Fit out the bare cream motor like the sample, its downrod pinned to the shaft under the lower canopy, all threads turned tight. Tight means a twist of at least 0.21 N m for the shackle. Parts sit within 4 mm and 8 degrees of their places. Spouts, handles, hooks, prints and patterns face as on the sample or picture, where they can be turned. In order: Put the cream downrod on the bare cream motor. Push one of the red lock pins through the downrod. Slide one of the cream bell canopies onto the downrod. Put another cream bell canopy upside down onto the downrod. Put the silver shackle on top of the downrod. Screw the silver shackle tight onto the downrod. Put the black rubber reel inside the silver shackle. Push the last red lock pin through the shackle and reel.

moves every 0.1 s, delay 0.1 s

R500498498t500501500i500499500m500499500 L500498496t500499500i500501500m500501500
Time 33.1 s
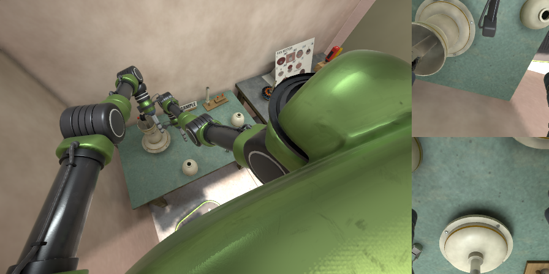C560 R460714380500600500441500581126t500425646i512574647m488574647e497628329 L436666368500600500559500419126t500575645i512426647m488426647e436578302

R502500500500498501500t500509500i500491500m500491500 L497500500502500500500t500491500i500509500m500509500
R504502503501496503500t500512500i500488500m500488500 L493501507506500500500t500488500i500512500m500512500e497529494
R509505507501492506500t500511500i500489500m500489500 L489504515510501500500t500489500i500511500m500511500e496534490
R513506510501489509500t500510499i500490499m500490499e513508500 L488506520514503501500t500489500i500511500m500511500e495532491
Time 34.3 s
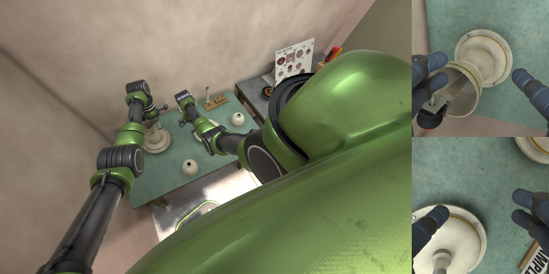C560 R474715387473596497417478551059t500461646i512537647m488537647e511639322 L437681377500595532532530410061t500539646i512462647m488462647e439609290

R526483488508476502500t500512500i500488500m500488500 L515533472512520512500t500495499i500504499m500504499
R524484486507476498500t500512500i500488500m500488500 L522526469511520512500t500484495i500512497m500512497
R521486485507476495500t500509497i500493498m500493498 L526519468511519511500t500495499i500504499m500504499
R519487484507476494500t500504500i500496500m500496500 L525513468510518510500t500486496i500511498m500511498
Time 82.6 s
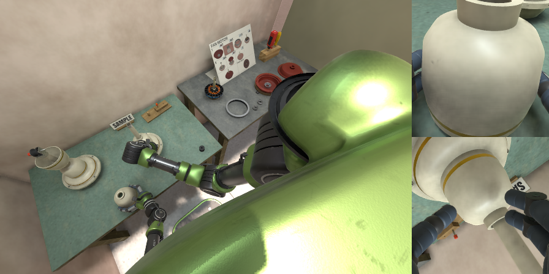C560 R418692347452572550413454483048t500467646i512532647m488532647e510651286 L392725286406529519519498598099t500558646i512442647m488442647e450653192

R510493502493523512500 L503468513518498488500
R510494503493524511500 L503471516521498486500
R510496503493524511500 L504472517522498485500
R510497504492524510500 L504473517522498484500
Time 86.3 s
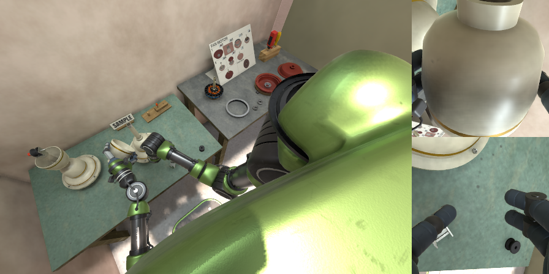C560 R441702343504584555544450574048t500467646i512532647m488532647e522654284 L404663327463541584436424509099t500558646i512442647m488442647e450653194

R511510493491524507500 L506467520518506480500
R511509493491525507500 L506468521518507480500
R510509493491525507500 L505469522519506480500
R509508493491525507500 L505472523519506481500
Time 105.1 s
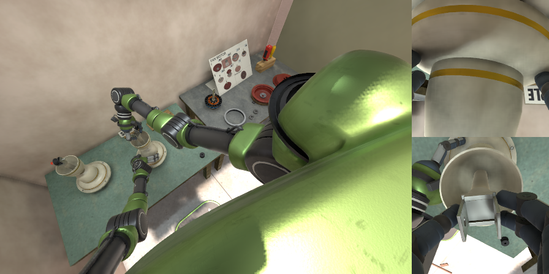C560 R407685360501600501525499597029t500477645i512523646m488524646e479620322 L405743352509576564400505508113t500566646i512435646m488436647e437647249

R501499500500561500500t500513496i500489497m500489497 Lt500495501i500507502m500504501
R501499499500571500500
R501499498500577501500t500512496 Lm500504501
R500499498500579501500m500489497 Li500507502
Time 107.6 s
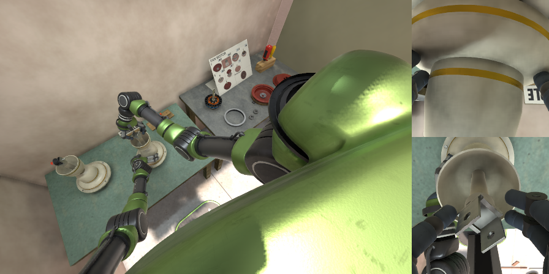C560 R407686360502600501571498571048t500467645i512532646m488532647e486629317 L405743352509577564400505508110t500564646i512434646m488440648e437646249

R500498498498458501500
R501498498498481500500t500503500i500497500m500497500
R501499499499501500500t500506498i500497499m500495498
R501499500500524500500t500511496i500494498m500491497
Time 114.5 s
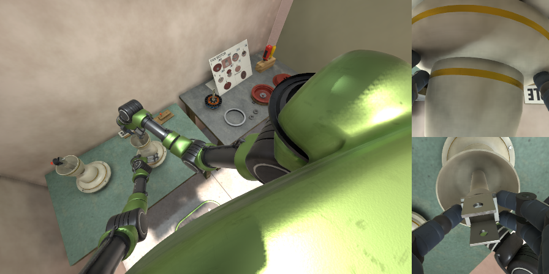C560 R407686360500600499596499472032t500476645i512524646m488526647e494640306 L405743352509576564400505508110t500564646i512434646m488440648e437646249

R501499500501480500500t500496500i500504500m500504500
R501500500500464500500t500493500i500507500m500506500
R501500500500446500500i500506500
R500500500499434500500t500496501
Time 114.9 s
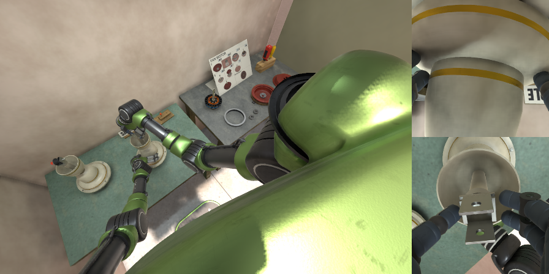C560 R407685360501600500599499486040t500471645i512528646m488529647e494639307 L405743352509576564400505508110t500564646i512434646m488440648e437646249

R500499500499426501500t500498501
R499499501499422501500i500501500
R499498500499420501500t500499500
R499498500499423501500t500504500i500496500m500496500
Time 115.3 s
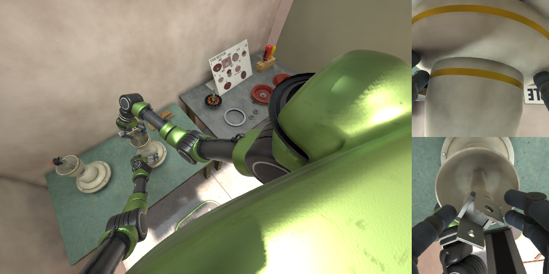C560 R407686360502600501584498555048t500467646i512532646m488532647e488632315 L405743352509576564400505508110t500564646i512434646m488440648e437646249

R499498499498439501500t500512500i500489500m500488500
R500498498498458501500t500504499i500498500m500497500
R501498498499481500500t500502500i500499500m500498500
R501499499500501500500t500505500i500496500m500499500
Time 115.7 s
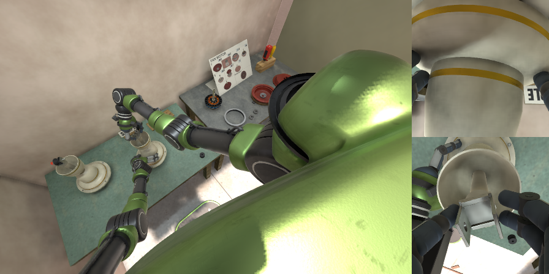C560 R407686360501600501528499596034t500474646i512525646m488526647e479619323 L405743352509576564400506508110t500564646i512434646m488440648e437647249

R501500500500525500500t500504500i500496500m500499500
R501500500500545500500t500505500i500496500
R502500500500561500500t500502499i500499500m500498499
R502500499500571500500t500507498i500496499m500493498
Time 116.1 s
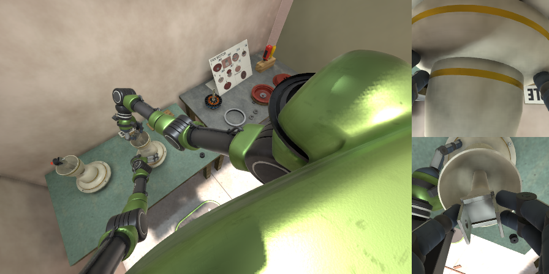C560 R407686360501600501548499588031t500477646i512523646m488527647e483625320 L405743352509576564400506508110t500564646i512434646m488440648e437647249

R501500499500576501500t500512496i500492498m500489497
R501499498500579501500t500513495i500490497m500488497
R500499498500580502500t500513496i500490497m500488497
R500499498500576502500m500488497
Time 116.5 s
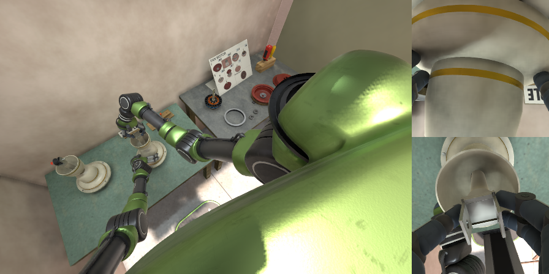C560 R407686360502600500592498538028t500479645i512522646m488525646e490634313 L405743352509576564400505508110t500564646i512434646m488440648e437646249

R499499499501556502500
R498498499501533502500t500512496
hold
R500499500
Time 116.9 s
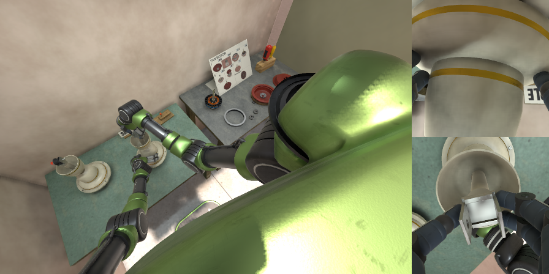C560 R407686360501600500596499473028t500479645i512522646m488525646e494640306 L405743352509576564400505508110t500564646i512434646m488440648e437646249

hold
hold
Rt500509497i500492498m500491498
R501499500500498500500t500503499i500497499m500497499
R500499500500496500500t500499500i500501500m500501500
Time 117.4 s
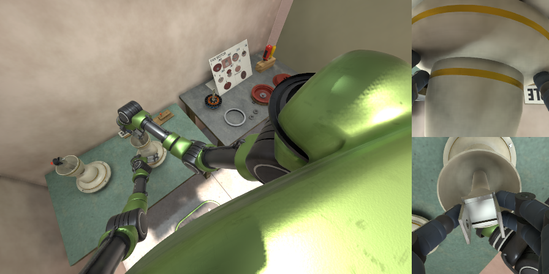C560 R407686360500600500595500469028t500478645i512522646m488525646e494640306 L405743352509576564400505508110t500564646i512434646m488440648e437646249

R500499500500490500500t500498500i500502500m500502500
R501499500500473500500t500497500i500504500m500503500
R501500500500454500500t500496500i500504500m500504500
R501500500499438500500t500492500i500507500m500506500
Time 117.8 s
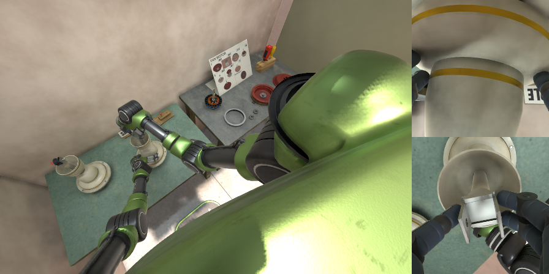C560 R407686360501600500599499483034t500475645i512525646m488528646e494639308 L405743352509576564400505508110t500564646i512434646m488440648e437646249

R500500500499428500500t500492500i500506500m500504500
R500499500499423501500
R499498500499421501500
R499498500499420501500i500501500
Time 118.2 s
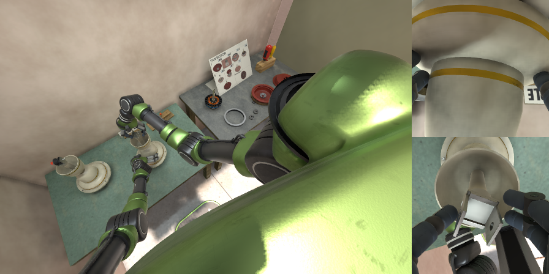C560 R407686360502600501584498554047t500467645i512531646m488532646e487631316 L405743352509577564400506508110t500564646i512434646m488440648e437646249

R499498500499423501500t500504500i500496500m500496500
R500498499498439501500t500511500i500489500m500488500
R500498498498458501500t500511500i500489500
R501498498499482500500t500503500i500498500m500498500
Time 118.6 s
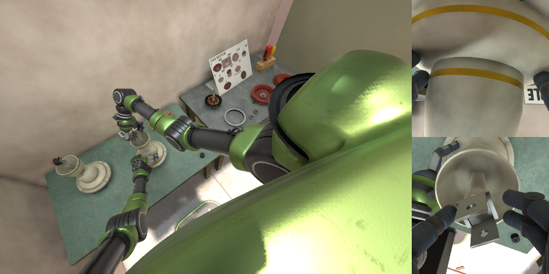C560 R407686360501600502530498595040t500471645i512528646m488528646e479619323 L405743352509577564400506508110t500564646i512434646m488440648e437647249

R501499499499502500500t500506498i500496498m500496498
R501499500500528500500t500511496i500493497m500492497
R501500500500551500500t500512496i500491497m500490497
R501499500500567500500t500512496i500491498m500489497
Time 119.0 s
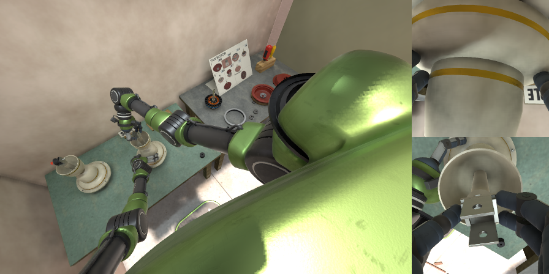C560 R407686360501600501528499596030t500476644i512522645m488524646e480620322 L405743352509576564400506508110t500564646i512434646m488440648e437647249

R502499499500575500500t500511497
R502499498500578501500
R501499498500579501500
R500499497500580502500
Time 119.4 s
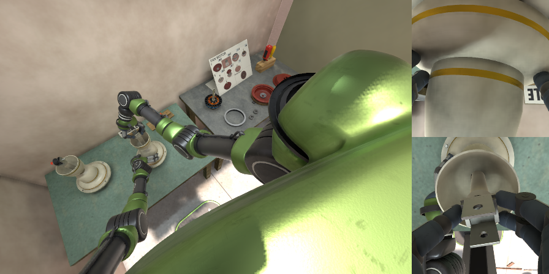C560 R407686360502600501587498550029t500477644i512522646m488524646e490634313 L405743352509576564400505508110t500564646i512434646m488440648e437647249

R500499498500576502500t500508498i500493498m500492498
R499499498500556502500t500503499i500498499m500497499
R499498499500531502500t500499500i500501500m500501500
R499499499500510501500t500498500i500502500m500502500
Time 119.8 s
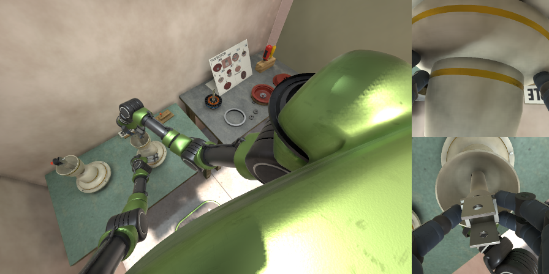C560 R407686360501600499599499484030t500476644i512522646m488524646e494639307 L405743352509576564400505508110t500564646i512434646m488440648e437646249

R500499500500496500500t500497500i500503500m500503500
R501499500500480500500t500496500i500504500m500504500
R501500500500464500500t500494500i500507500m500506500
R501500500500446500500t500495501i500507501
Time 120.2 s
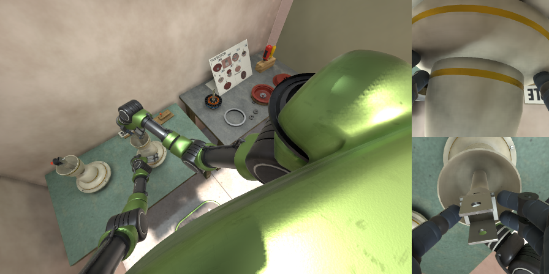C560 R407686360500600499598499480036t500473644i512525646m488527646e494639307 L405743352509576564400505508110t500564646i512434646m488440648e437646249

R500500500500434500500t500496501
R500499500500426501500
R499499500499422501500
R499498500499420501500t500499500
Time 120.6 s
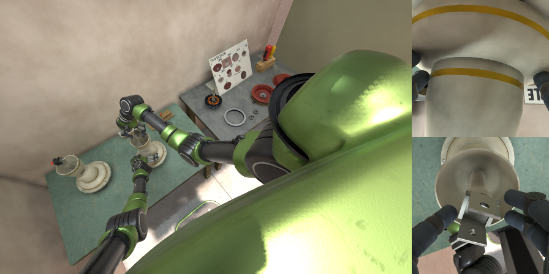C560 R407686360502600501587498548047t500467645i512532647m488532646e488632315 L405743352509576564400505508110t500564646i512434646m488440648e437646249

R499498500499423501500t500504500i500495500m500496500
R500498499498439501500t500512500i500488500m500489500
R500498498498458501500t500506500i500496500m500496500
R501498498499482500500t500504499i500496499m500497500
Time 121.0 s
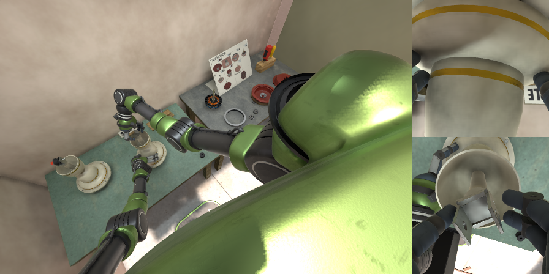C560 R407686360501600501536498593040t500471645i512528647m488528646e480621322 L405743352509577564400506508110t500564646i512434646m488440648e437647249

R501499499500501500500t500508497i500493498m500493498
R501499500500526500500t500514495i500488497m500488497
R501500500500547500500t500513496
R502500500500564500500
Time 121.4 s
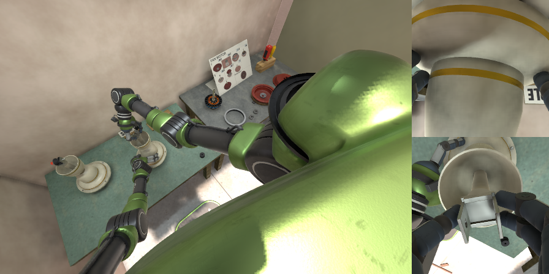C560 R407686360501600501532499595028t500478644i512522646m488524646e480621322 L405743352509576564400506508110t500564646i512434646m488440648e437647249

R502499499500573500500
R501499499500578501500m500490498
R501499498500579501500
R500499498500580502500
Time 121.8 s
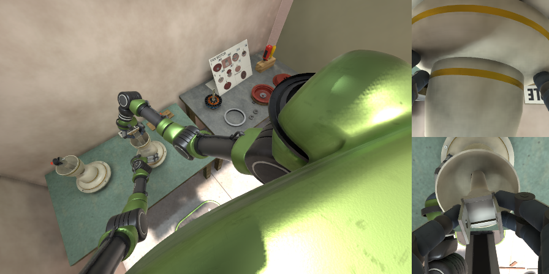C560 R407686360502600501583498556028t500478644i512522646m488524646e488631316 L405743352509576564400505508110t500564646i512434646m488440648e437647249

R500499498500576502500
R499499498500556502500
R499499499501533502500
hold
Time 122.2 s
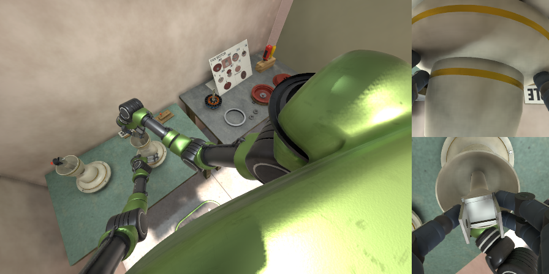C560 R407686360501600499598498481028t500478644i512522646m488524646e494639307 L405743352509576564400505508110t500564646i512434646m488440648e437646249

hold
R500499500
R500499500500501500500
hold
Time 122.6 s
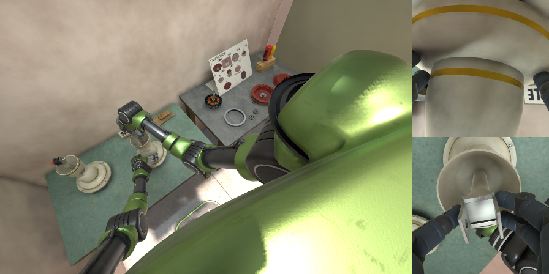C560 R407686360500600500595500469028t500478644i512522646m488524646e494640306 L405743352509576564400505508110t500564646i512434646m488440648e437646249

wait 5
R501499501
hold
hold
R500499500500499500500t500505499i500495499m500494499
R500499500500498500500t500500499i500499500m500499500
R500499500500495500500t500499500i500502500m500502500
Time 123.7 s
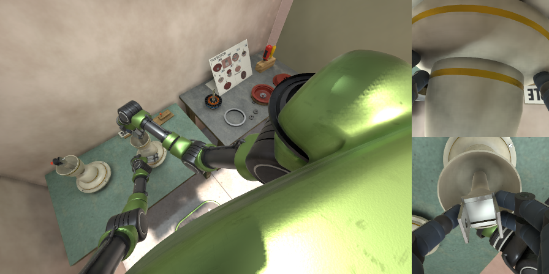C560 R407686360501600500595499469029t500477644i512522646m488524647e494640306 L405743352509576564400506508110t500564646i512434646m488440648e437646249

R501499500500490500500t500498500i500503500m500503500
R501500500500475500500t500497500i500504500m500504500
R501500500500458500500t500492500i500508500m500507500
R501500500500442500500t500492501
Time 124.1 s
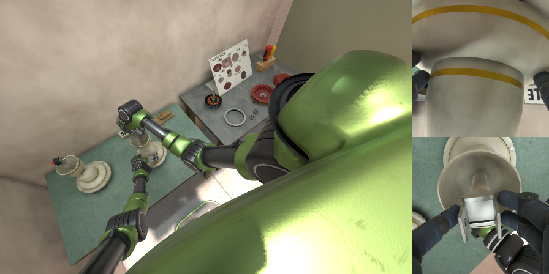C560 R407686360501600500598499483035t500474644i512525646m488527647e494639307 L405743352509576564400505508110t500564646i512434646m488440648e437646249

R500500500499431501500m500504500
R500499500499424501500i500503500
R499499500499421501500
R499498500499420501500
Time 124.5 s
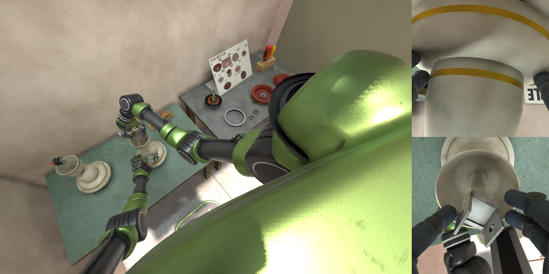C560 R407686360502600501586498551048t500467645i512532646m488532647e490634314 L405743352509576564400505508110t500564646i512434646m488440648e437646249

R499498500499423501500t500504500i500496500m500496500
R500498499498439501500t500512500i500488500m500488500
R501498498498458501500t500504500i500497500m500497500
R501498498499482500500t500502500i500498500m500498500
